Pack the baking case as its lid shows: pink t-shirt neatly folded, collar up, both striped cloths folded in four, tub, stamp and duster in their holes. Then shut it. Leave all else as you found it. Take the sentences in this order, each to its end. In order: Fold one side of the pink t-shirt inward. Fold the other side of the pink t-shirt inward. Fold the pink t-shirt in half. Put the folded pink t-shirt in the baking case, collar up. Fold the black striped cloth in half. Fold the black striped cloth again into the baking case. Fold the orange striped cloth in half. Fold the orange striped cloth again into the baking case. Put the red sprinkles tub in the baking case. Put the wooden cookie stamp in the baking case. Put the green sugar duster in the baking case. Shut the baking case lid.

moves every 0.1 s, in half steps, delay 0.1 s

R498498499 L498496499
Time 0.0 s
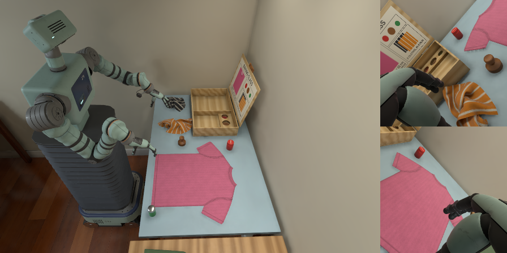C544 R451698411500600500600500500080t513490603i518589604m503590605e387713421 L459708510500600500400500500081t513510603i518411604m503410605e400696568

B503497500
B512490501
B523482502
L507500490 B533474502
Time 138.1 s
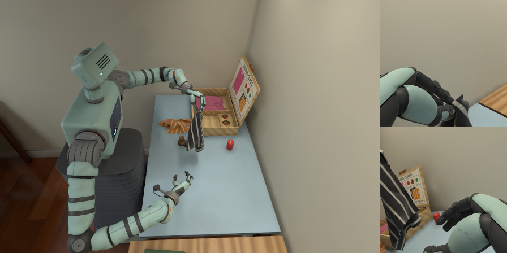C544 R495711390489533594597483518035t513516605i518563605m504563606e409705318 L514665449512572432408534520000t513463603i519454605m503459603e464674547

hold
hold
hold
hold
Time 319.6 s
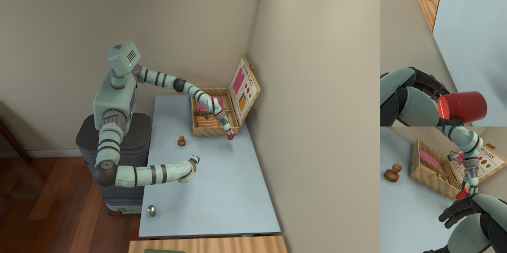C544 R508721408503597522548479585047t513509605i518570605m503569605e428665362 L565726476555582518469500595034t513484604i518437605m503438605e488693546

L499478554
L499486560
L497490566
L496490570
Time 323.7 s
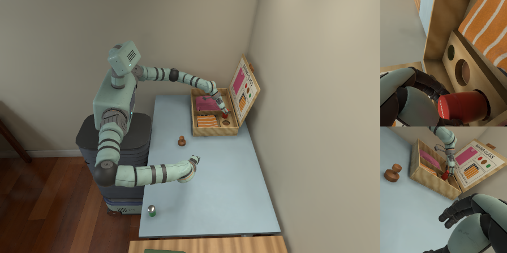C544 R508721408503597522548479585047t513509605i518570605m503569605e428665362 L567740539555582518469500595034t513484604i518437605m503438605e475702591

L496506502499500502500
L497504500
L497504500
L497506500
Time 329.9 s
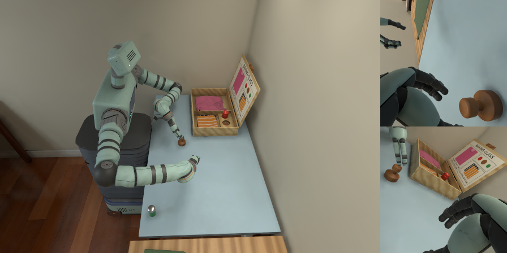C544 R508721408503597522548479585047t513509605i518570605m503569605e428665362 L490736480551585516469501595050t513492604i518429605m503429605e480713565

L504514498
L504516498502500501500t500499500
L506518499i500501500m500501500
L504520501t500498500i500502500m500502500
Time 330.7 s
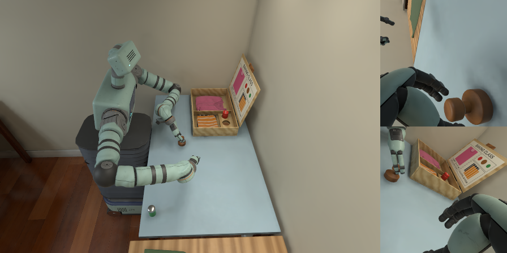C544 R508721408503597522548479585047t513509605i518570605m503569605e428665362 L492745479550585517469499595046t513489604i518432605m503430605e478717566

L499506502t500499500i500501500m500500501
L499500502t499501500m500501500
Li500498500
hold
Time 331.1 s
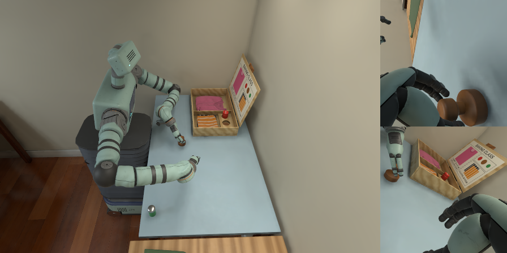C544 R508721408503597522548479585047t513509605i518570605m503569605e428665362 L493747479550585517469499595042t513487604i518433605m503432605e477717566

Lt500497500i500503500m500503500
Lt500491500i500509500m500508500
Lt500488500i500512500m500512500
Lt500488500i500512500m500512500
Lt500498500i500502500m500501500
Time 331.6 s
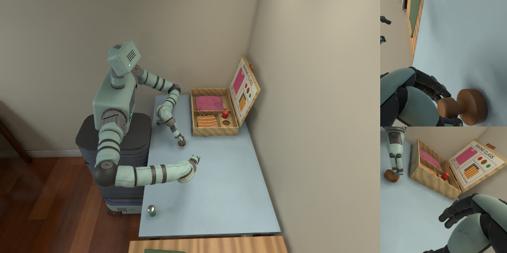C544 R508721408503597522548479585047t513509605i518570605m503569605e428665362 L493747479550585517469500595027t513481605i518441606m503441605e477717566

Lt501494498i499504498m500499499
Lt501488496i499507497m500500498
Lt502486496i499509497m500502499
Lt501487497i500510498m500505499
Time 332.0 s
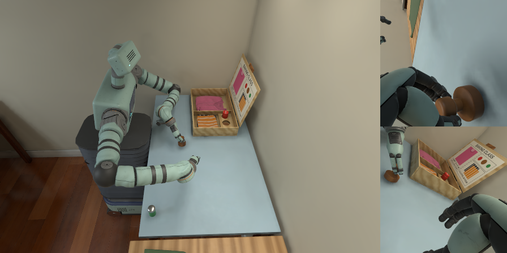C544 R508721408503597522548479585047t513509605i518570605m503569605e428665362 L493747479550585517469499595023t513478604i518443605m503442604e477717566

hold
hold
hold
hold
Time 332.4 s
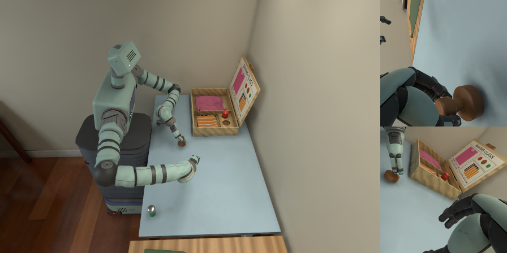C544 R508721408503597522548479585047t513509605i518570605m503569605e428665362 L493747479550585517469499595022t513478604i518444605m503443605e477717566

L499480502
L499462502
L500454503
L499450504
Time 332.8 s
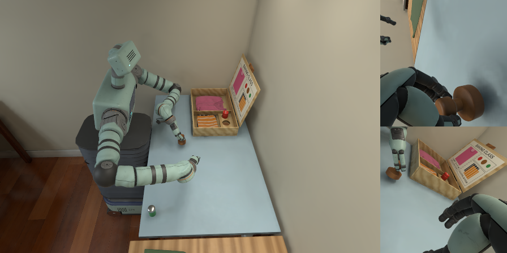C544 R508721408503597522548479585047t513509605i518570605m503569605e428665362 L493742479550585517469500595022t513478604i518444605m503443605e478716566

L504448505
L508448509
L518444516
L530444523
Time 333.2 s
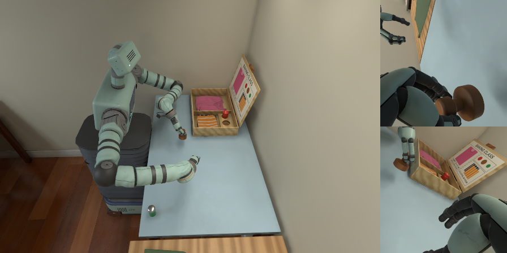C544 R508721408503597522548479585047t513509605i518570605m503569605e428665362 L495731481550585517469500595022t513478604i518444605m503443605e481710565

L541452529
L546466532
L550480533
L553490536
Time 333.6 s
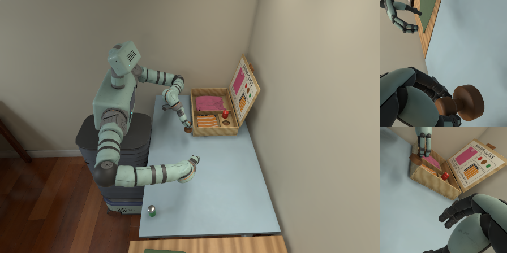C544 R508721408503597522548479585047t513509605i518570605m503569605e428665362 L504722487550585517469500595022t513478604i518444605m503443605e483703572

L556494538
L562494540
L566494543
L566494543
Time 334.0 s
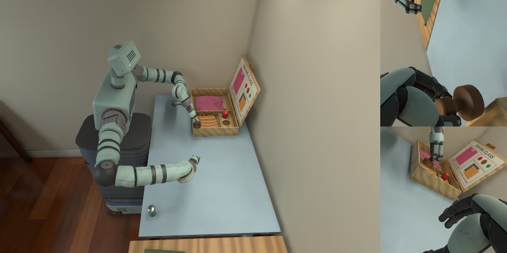C544 R508721408503597522548479585047t513509605i518570605m503569605e428665361 L518721495550585517469499595022t513478604i518444605m503443605e481701580

L568494542
L568496542
L567496541
L565498540
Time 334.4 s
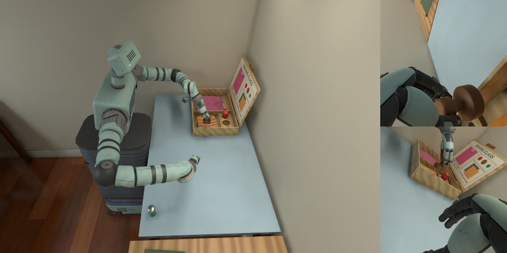C544 R508721408503597522548479585047t513509605i518570605m503569605e428665361 L533721505550585517469499595022t513478604i518444605m503443605e479699585

L566502538
L568506539
L566510538
L562514535
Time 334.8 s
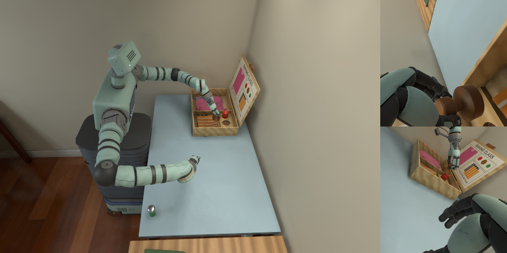C544 R508721408503597522548479585047t513509605i518570605m503569605e428665362 L549723513550585517469499595022t513478604i518444605m503443605e479698586

L552516530
L545518527
L537520521
L529522515
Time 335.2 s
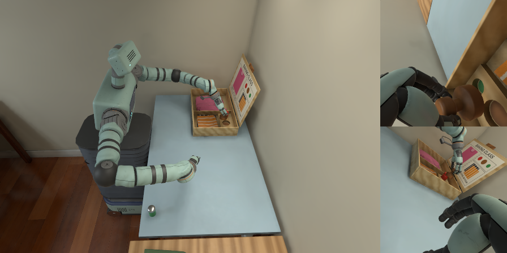C544 R508721408503597522548479585047t513509605i518570605m503569605e428665362 L561727520550585517469500595022t513478604i518444605m503443605e480699584

L521528511
L514536508
L510538507498498499500
L506534505
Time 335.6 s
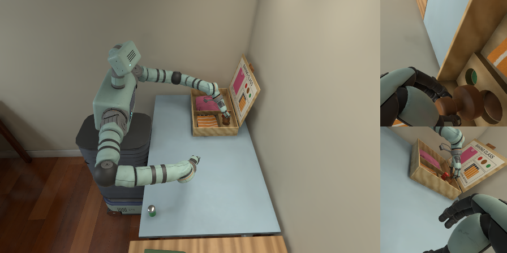C544 R508721408503597522548479585047t513509605i518570605m503569605e428665362 L566735522550585517469500595022t513478604i518444605m503443605e480701581

L502520504
hold
hold
hold
L499498502504500498500
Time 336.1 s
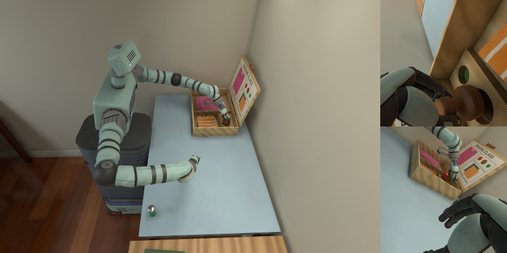C544 R508721408503597522548479585047t513509605i518570605m503569605e428665362 L567739522550585516468500595022t513478604i518444605m503443605e480704580

L499500502508500499500
L499502502510500500500
L500502503510502500500
L500502503508502499500
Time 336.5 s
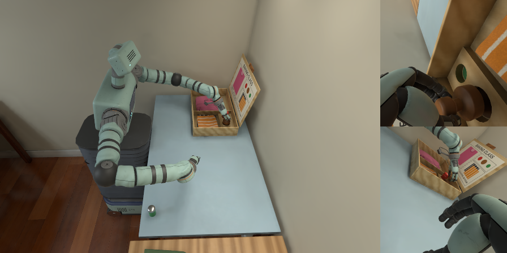C544 R508721408503597522548479585047t513509605i518570605m503569605e428665362 L567740522550584521468495595022t513478604i518444605m503443605e481703579

L498502503507500500500
hold
hold
hold
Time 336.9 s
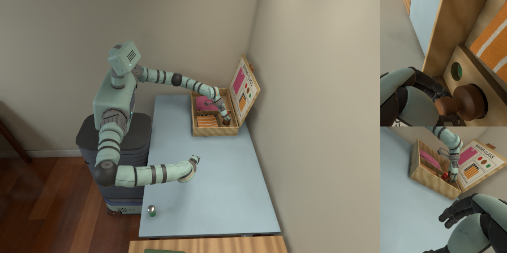C544 R508721408503597522548479585047t513509605i518570605m503569605e428665362 L568741523550583525469490595022t513478604i518444605m503443605e481703578

L499498502
L497502500
L497504500
L498504503
L498504503
